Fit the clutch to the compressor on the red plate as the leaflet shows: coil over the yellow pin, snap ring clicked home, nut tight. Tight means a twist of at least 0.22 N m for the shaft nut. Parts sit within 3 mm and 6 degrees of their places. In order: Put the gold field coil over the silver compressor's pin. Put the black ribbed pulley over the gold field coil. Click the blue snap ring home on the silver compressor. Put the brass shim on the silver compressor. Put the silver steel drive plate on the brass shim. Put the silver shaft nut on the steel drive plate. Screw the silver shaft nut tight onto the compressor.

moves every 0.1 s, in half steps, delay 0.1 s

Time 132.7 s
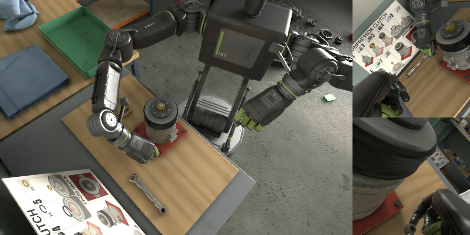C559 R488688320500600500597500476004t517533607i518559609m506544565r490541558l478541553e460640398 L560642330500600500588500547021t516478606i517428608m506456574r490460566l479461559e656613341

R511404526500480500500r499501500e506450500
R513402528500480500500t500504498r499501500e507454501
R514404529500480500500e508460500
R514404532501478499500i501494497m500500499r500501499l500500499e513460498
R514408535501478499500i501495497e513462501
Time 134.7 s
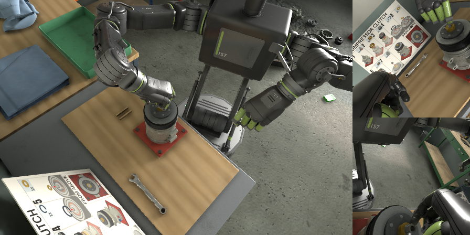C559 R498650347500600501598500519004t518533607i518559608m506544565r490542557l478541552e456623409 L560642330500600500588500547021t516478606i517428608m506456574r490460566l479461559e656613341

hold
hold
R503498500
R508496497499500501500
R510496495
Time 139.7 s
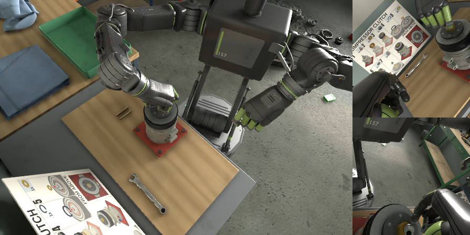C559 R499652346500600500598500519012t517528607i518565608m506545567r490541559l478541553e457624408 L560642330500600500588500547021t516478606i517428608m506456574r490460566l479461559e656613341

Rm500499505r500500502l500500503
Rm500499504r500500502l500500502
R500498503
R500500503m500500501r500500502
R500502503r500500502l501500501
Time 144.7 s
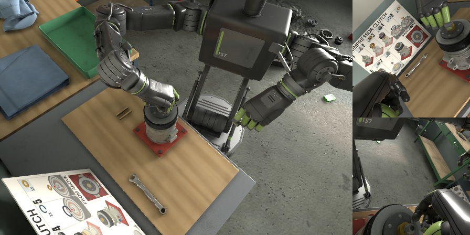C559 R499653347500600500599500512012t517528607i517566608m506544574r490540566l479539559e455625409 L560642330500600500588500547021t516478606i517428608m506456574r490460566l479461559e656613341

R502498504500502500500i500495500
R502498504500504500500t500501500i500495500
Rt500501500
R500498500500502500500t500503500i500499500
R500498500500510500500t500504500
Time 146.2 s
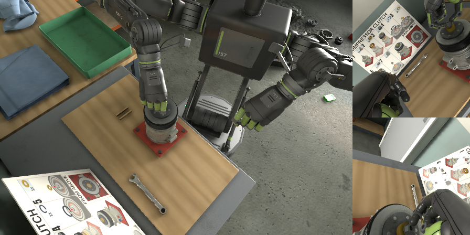C559 R498653347500600501520501402001t517536606i519559608m506544569r490540561l479540555e450614434 L559642330500600500588500547021t516478606i517428608m506456574r490460566l479461559e656613341

R506498503501600501500
R506498503501604501500i504482488m500500497r500501497l500500498e557430446
R506498503504610501500
R507498501504614501500e583436424
R507498501503616503500t504516490i504483488m500501498r499501499l500501499e591444423
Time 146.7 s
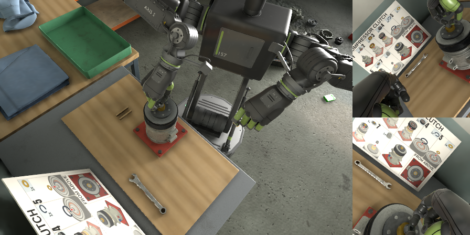C559 R498653348501600500425501434001t516536606i518559608m506544564r491541557l479540552e462597424 L559642330500600500588500547021t516478606i517428608m506456574r490460566l479461559e656613341

R507498501503616503500e591458426
R507498501504614501500
R507498498503614500500i504483489r500501499l500501499e569496433
R507498498503616500500e564502439
R506498497503614500500e553508448
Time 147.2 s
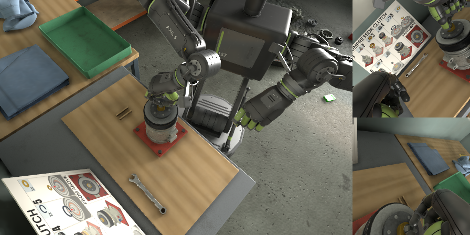C559 R499653348500600500406500535001t517536606i518559608m506545563r490542556l478541551e483589405 L560642330500600500588500547021t516478606i517428608m506456574r490460566l479461559e656613341

R504498498503610500500
R504498498503574500500t504515491r500501500
R503498500501532499500t503515491
hold
R503498500500500500500
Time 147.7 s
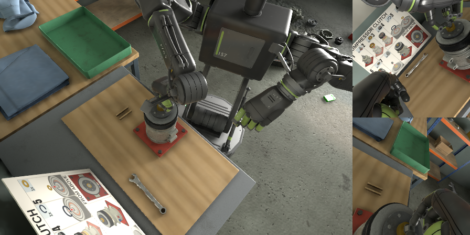C559 R500653348500600500448500585001t517536606i518559608m506545563r490543556l478542550e490592396 L560642330500600500588500547021t516478606i517428608m506456574r490460566l479461559e656613341

hold
Rt503513493i503485491
R500498500t501506498i501493497
R497498500499494499500t500499500i500501500
R497498500499460499500t500497500i499503500
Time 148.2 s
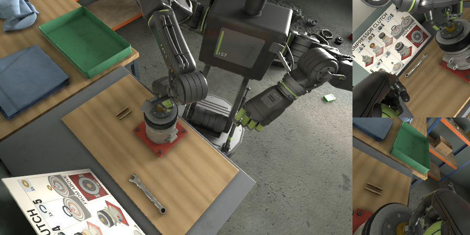C559 R500653348500600500447500585001t517536606i518559608m506545563r490543556l478542550e490592396 L560642330499600500588500547021t516478606i517428608m506456574r490460566l479461559e656613341

R497500503499418499500t500494501i499505499e490480529
R497500506497394500500t500495500i500503499
R499496504497386500500t500498500i500502500
R497496503497388500500t500499500m500499505r500500503l500499501
R497498503497388500500i500501500m500498507r500499504l500498505e439500564
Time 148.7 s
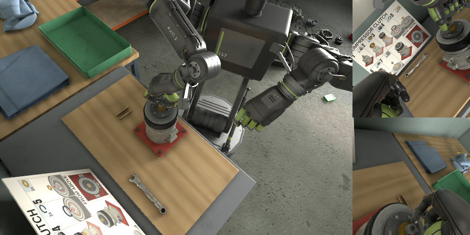C559 R499653348501600500404501528009t517530606i518564608m506545563r490543556l478542550e484588405 L560642330499600500588500547021t516478606i517428608m506456574r490460566l479461559e656613341

R496498502497386500500m500498508r500496505l500498504
R496498502497386500500t501499500m500500506r500498506l501499506e421528575
R496498502497388500500m500501504r500500504
R499498501496388499500m500501503r500501504l501500504
R499500501496394499500r500500502l500500502e429568563
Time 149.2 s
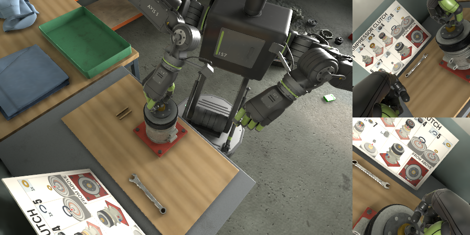C559 R499653348500600501437501422010t518530606i518565608m506544573r490541564l479539557e465594424 L560642330499600500588500547021t516478606i517428608m506456574r490460566l479461559e656613341

R497500500497398500500
R497498500499402499500r500499501l500500501
R499498499499406499500
R499498499499408499500e473572491
R500500500499406499500e476586470
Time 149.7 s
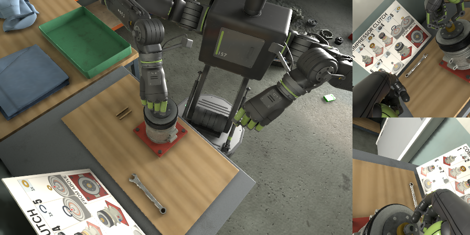C559 R499653347499600500526501403010t518529606i518565608m506544574r490540566l479539559e451611435 L560642330500600500588500547021t516478606i517428608m506456574r490460566l479461559e656613341

R500502500499400499500e486588447
R500500500499392499500
R504500501499390499500
R507498501499386499500
R507498501499390499500e541504410
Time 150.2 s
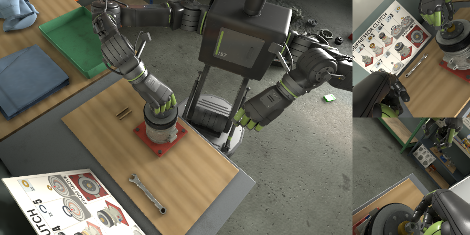C559 R499653347500600500595500467010t518529606i518565608m506544574r490540566l479539560e449629421 L559642330500600500588500547021t516478606i517428608m506456574r490460566l479461559e656613341

R504498501499424499500
R503498503499468501500
R502498504
R500498503501500501500
hold
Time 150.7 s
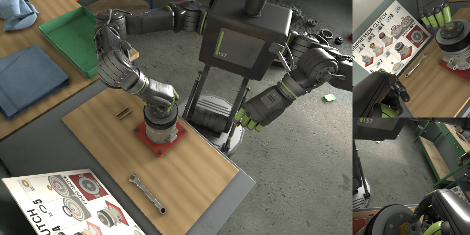C559 R499653347501600500599500512010t518529606i518565608m506544574r490540566l479539560e455629408 L560642330500600500588500547021t516478606i517428608m506456574r490460566l479461559e656613341

R501498501
Rt500503500i500496500
R501498501499502501500t500505500i501495500
R503498500i501495500
R503498500500502500500i501495500
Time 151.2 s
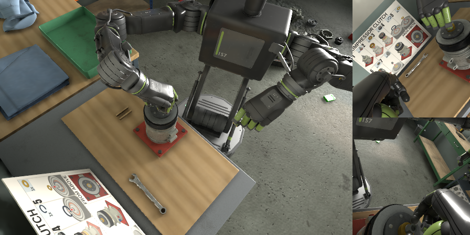C559 R499653347500600500599500511005t518533606i518562608m506544574r490540566l479539560e455629408 L560642330500600500588500547021t516478606i517428608m506456574r490460566l479461559e656613341

R500498500500504500500i499500500
R500498500t500499499i500498499
Rt501507495i502491494m500500498r500500498l500500498
R501498501500502500500t501514492i503484490m500500497r500500497
R500498503500506500500t502516491i504482489m500500497l501500497
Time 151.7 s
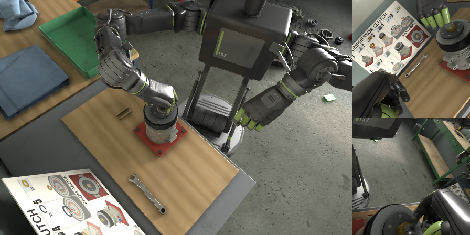C559 R500653346500600500600500509002t518535605i519559607m506544573r490540565l479539559e455629408 L560642330500600500588500547021t516478606i517428608m506456574r490460566l479461559e656613341

R497498503501538501500t502517491i503481489m500500497r500500497
R497498503501578501500t503517490i502481488m500500497r500500497l501501498e469492564
R496498502501602501500m500500497l500500498
R494500503500610500500m500500497r500500497l500500498
R497500503500608500500e482474573
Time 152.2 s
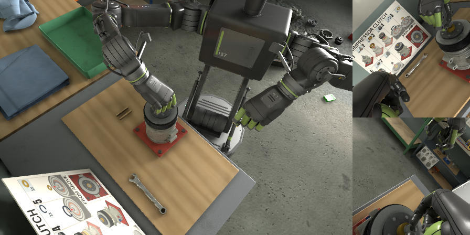C559 R499653347499600501587501451001t518535606i518558608m507544568r490540561l479540555e450628419 L560642330499600500588500547021t516478606i517428608m506456574r490460566l479461559e656613341

R497500503500602500500t502516491i504483489m500500497r500501497l500501498
R497500503500600500500m500500497l500501498
R499500504500596500500t502515491l500501498e508462515
R500500503503598500500i504484490m500501498r499501498l500501498
R500500503503600500500t502514492
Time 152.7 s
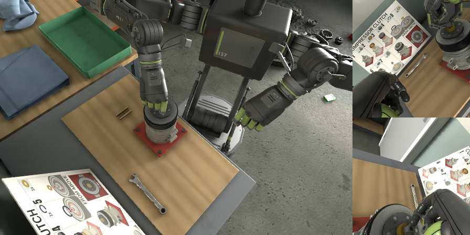C559 R499653347499600500521500402001t518535606i518558608m507544564r491541558l479541553e448620432 L560642330500600500588500547021t516478606i517428608m506456574r490460566l479461559e656613341

R503500503501602501500i503485490m500501499
R503502503501608501500i503485491r500502499e548438441
R503502503501612499500i503486491e566428433
R506500503503614500500
R507500501503614500500e587436431
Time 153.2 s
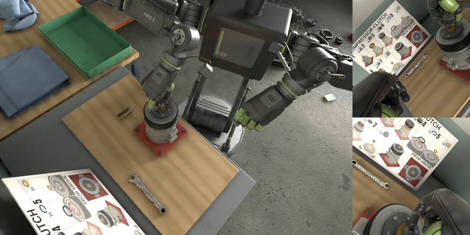C559 R498653348500600500423500436002t518534606i519558608m507545563r490543556l478542551e459604420 L560642330500600500588500547021t516478606i517428608m506456574r490460566l479461559e656613341

R506500500503614500500e601428443
R507500498503614500500e605438450
R507500498503614500500e587470446
R506500497501614499500e575486450
R504500496501612499500
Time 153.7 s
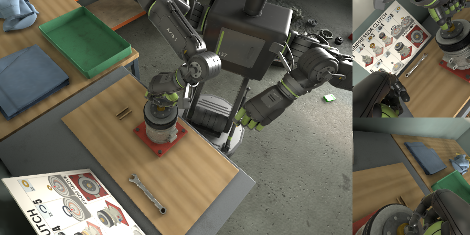C559 R499653348499600500407499538002t517534606i519558608m507545563r490543556l478542551e483590404 L560642330500600500588500547021t516478606i517428608m506456574r490460566l479461559e656613341

R504500496501608499500e533518457
R504500496500570497500
R501500496500526497500t503513493
hold
hold
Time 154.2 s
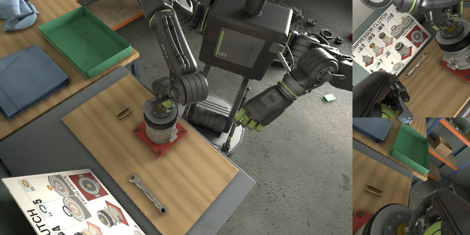C559 R499653348498600501448498585002t517535606i519558608m507545563r490543556l478542551e491591396 L560642330499600500588500547021t516478606i517428608m506456574r490460566l479461559e656613341

R499498501500500500500
hold
hold
hold
R499498499498498496500t502512494i502487492
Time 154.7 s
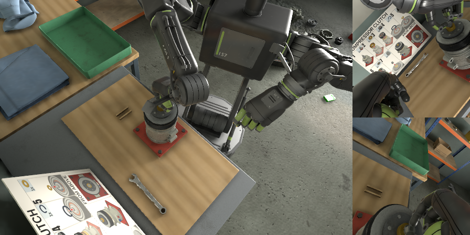C559 R499653348497600501448497585002t517535606i519558608m507545563r490543556l478542551e491591396 L560642330499600500588500547021t516478606i517428608m506456574r490460566l479461559e656613341

R500498497498490493500t501506498i501494497
R498500496497452494500t500499500i499500500
R499500499498412496500t501497500i495503500
R501500501499390499500t501494500i498505500e472478545
R500498503499386499500t501493501i499506499m500499504r500499502l500499502
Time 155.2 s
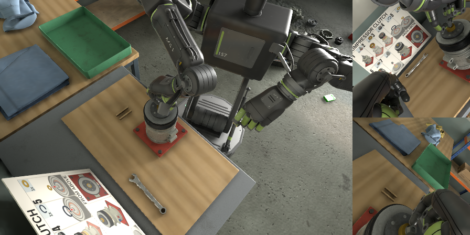C559 R499653347499600500416499554004t517533606i519560609m507545563r490543556l478542551e489590399 L560642330499600500588500547021t516478606i517428608m506456574r490460566l479461559e656613341

R500496503499386499500t500497501i498505499m500498507r500498506l500499503
R497498503499386499500t500499500i499502499m500498508r500499505l501497504e435502565
R497498503497386500500t500501500m500500506r500499503l501499505
R499498501497386500500m500501504r500498504l500500503
R497498500499388499500m500501503l500500503e416550575
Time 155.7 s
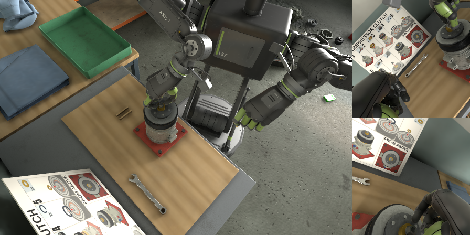C559 R499653347499600500413500451010t518529606i517565608m507543572r490541561l479539556e474589416 L560642330499600500588500547021t516478606i517428608m506456574r490460566l479461559e656613341

R497498500499388499500
R497498500497394497500r500500502l500500502e432566563
R497500500497398497500
R500498500499404499500r500501501
R499498499499408499500r500501501l501500501
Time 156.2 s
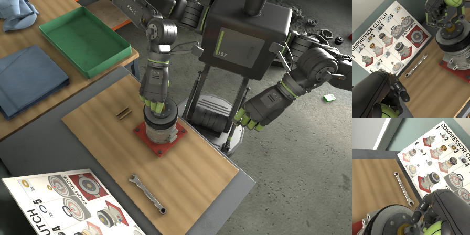C559 R498653347499600501494501400010t518529607i517565608m507544574r490539565l478539559e454605433 L560642330499600500588500547021t516478606i517428608m506456574r490460566l479461559e656613341

R499498499499408499500e470576492
R500500500499406499500e476590464
R500502500499402499500e487588445
R501500501499398499500
R504498501499390499500
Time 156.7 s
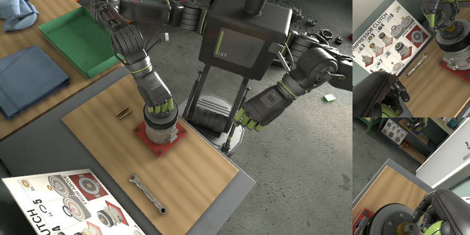C559 R499653347499600500568501426010t518529607i517565608m507544574r490540566l479539560e448625428 L559642330500600500588500547021t516478606i517428608m506456574r490460566l479461559e656613341

R507496501499386499500
R507498501499390499500e541504410
R506498500500428500500
R504498501500472503500
hold
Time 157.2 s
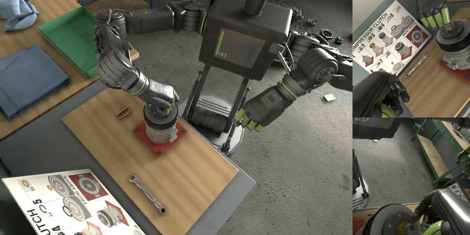C559 R499653346501600500600499509010t518529607i517565608m507544574r490540566l479539560e455629408 L560642330500600500588500547021t516478606i517428608m506456574r490460566l479461559e656612341

R499498504500500500500
hold
Rt500504500i501495500
R500498500t500505500
R499498501500502500500
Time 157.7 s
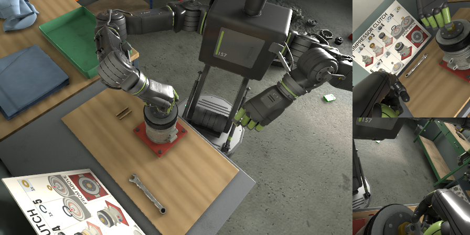C559 R499653346500600500599500511008t518531607i518563608m507544574r490540566l479539560e455629408 L560642330500600500588500547021t516478606i517428608m506456574r490460566l479461559e656613341

Ri500498500
R500500503500502500500i499500500
R500500500500502500500t500501500
R499498501500504500500t500502500
Rt500500499i500497499
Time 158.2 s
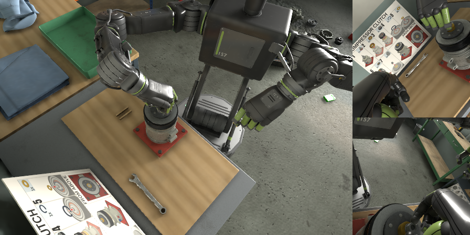C559 R499653346500600500599500510003t518535607i518562608m507544574r490540566l479539560e455630408 L560642330500600500588500547021t516478606i517428608m506456574r490460566l479461559e656613341

R501498501500506500500t501507495i502490495m500500498r500500498l500500498
R500498500501540501500t501509494i502488494m500500497r500500497e485490532
R496498502501582501500t501507496i502490495m500500497l501500497
R494498503501606501500t501509495i502490494m500500497r500500497
R494498503501610501500t501511494i503488493m500500497r500500497l501500497
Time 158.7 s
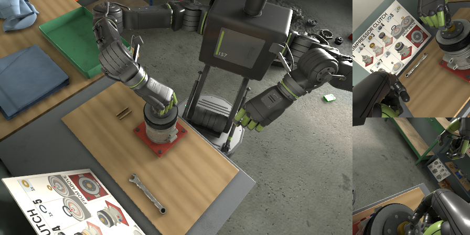C559 R499653346500600501595501469001t518536605i518560608m507544571r490540563l479539557e451628416 L560642330499600500588500547021t516478606i517428608m506456574r490460566l479461559e656613341

R496498504500608500500t501513493i503486492m500500497e482472576
R497498503500602500500t501514492i503484491m500500497r500500497l500500498
R499498504500600500500t501516490i501482489m500500497r500500497l500500498
R500498503500598500500m500500497l500500498e508464512
R500498503501598501500t501518489i504482488m500500497r500501498l500501498
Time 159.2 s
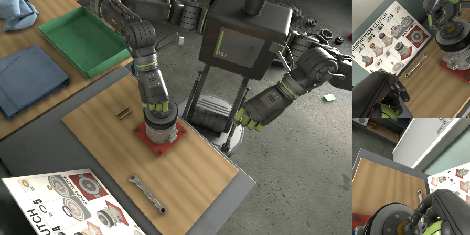C559 R498653347500600500528500404001t519536606i518560608m507544566r491540559l479540554e448622432 L560642330499600500588500547021t516478606i517428608m506456574r490460566l479461559e656613341

R501500501503598500500m500500497r499501498l500501498
R501500501503604500500e537442453
R501500501503608500500
R503500500504612501500i504482489m500501499r500501499l500501499e566428430
R501500499504614501500
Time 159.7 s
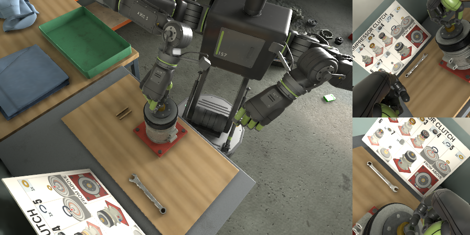C559 R498653348501600500437500423001t518536606i518559608m507544563r490541557l479541552e455609423 L560642330500600500588500547021t516478606i517428608m506456574r490460566l479461559e656613341

R503500497504614501500e586438429
R503500497503614500500r500502499e599432441
R503500497503616500500t503518489i504484489e604438448
R501500496503616500500e587470446
R501500496503616500500t503517490i504485490e575488450
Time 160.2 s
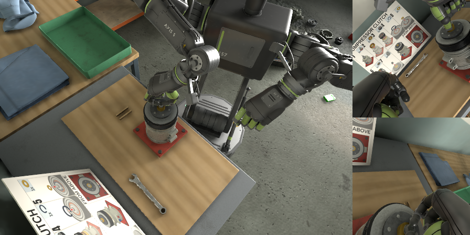C559 R499653348499600500402499518002t517535606i518559608m507545562r490543556l478542551e479591407 L560641330499600500588500547021t516478606i517428608m506456574r490460566l479461559e656613341

R500500494501614499500e559502453
R498498493501606499500
R497498494500566497500
R496500496500526497500t503516491
Rt503515491i504484489
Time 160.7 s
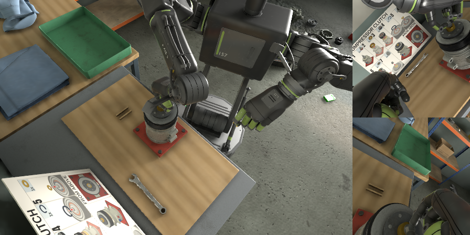C559 R499653348499600501446499584001t517536606i518559609m507545562r490543556l478542551e491592396 L560642330499600500588500547021t516478606i517428608m506456574r490460566l479461559e656613341

hold
R499500501500500500500
hold
hold
hold
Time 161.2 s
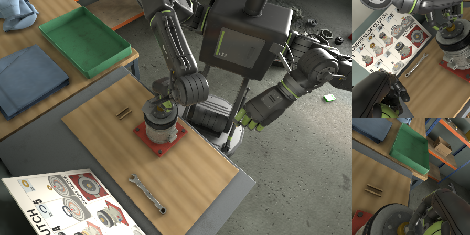C559 R499653348497600501448498585001t517536606i518559609m507545562r490543556l478542551e491592396 L560642330499600500588500547021t516478606i517428608m506456574r490460566l479461559e656613341

R497498503500500500500
hold
hold
hold
Rt503514492i503485490
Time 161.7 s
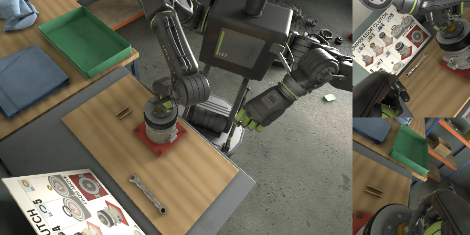C559 R499653348496600501448497585001t517536606i518559609m507545562r490543556l478542551e491591396 L560642330499600500588500547021t516478606i517428608m506456574r490460566l479461559e656613341

R497500500500498494500t501507497i501492496
R496500499498490493500t500499500i499500500
R496500499498452493500t500497500i499502500
R497500500498410496500t500495500i499505500
R500500503499390499500t500496501i499505500e471478544
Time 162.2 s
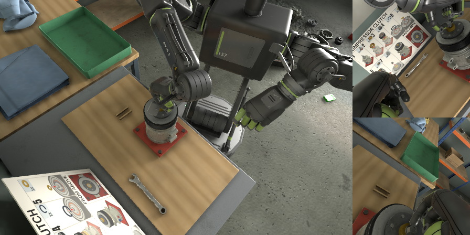C559 R499654347499600500429499570004t517534606i518561609m507545562r490543556l478542551e490591397 L560642330499600500588500547021t516478606i517428608m506456574r490460566l479461559e656613341

R500498506499386499500t500497500
R499496504499388499500i500502499m500499505r500498504l500499504
R497498503497388500500m500498507l500499503e437504567
R497498500496388499500i500500499m500499508r500498507l501498506
R497498500497386497500t500499500m500500506l500499503e420532576
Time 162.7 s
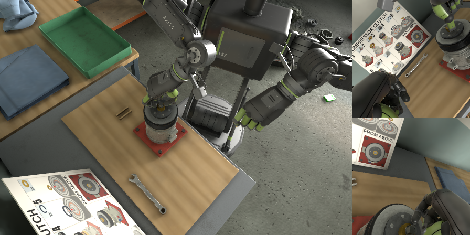C559 R498654348500600501404500471009t517530606i517565608m507543568r490541559l478541554e477588412 L560642330499600500588500547021t516478606i517428608m506456574r490460566l479461559e656613341

R496498502497386500500m500500505r500500504l500500503
R497498500497388500500r500500502l500500502
R497498500499394499500r500500502e432568560
R497498500497400497500r500500502
R499498499497404497500l500500501
